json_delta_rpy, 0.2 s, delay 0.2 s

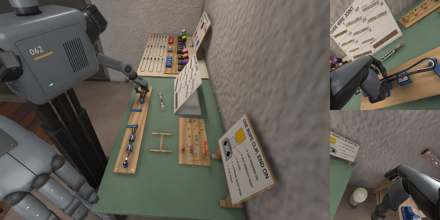R 477 -282 532, 0 0 -100, 100 0 0, 96, tips 17 -13 122, 29 106 123, 6 107 125, -18 107 121. L 81 474 67, -7 -4 -100, -78 -62 8, 3, tips 17 -32 108, 25 -58 109, 6 -45 63, -14 -43 56. Base. Camera 671 -300 794, -34 65 -68, 88 47 2

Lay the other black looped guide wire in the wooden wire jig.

{"left": {"position": {"x": 1.0, "y": 0.1, "z": -1.0}, "rotation": {"roll": 0.2, "pitch": 3.1, "yaw": 0.3}, "grip": 0.00}}
